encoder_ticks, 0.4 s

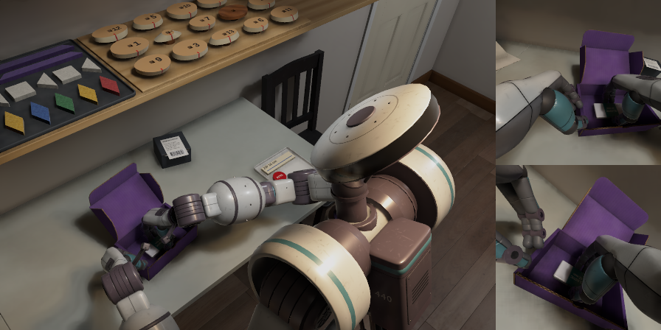R joints 63 17 -67 110 12 -92 64, 616 120 842, 1 -1 -100, 99 11 1, 45, tips 22 23 153, 30 89 155, 6 88 154. L joints 16 25 7 126 42 -75 42, 577 239 882, 7 -61 -79, -96 -25 11, 23, tips 27 -35 153, 30 -77 154, 6 -81 155. Torso joints 492. Base. Camera -151 662 2087, 45 -56 -69, -73 -67 7
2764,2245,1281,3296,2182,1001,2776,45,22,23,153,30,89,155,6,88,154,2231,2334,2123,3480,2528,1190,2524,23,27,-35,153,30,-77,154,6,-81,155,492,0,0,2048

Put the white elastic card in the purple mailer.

2756,2249,1275,3283,2172,1024,2779,31,22,34,151,30,82,153,6,85,153,2228,2327,2114,3474,2512,1202,2519,24,21,-35,153,30,-80,155,6,-81,155,491,0,0,2048
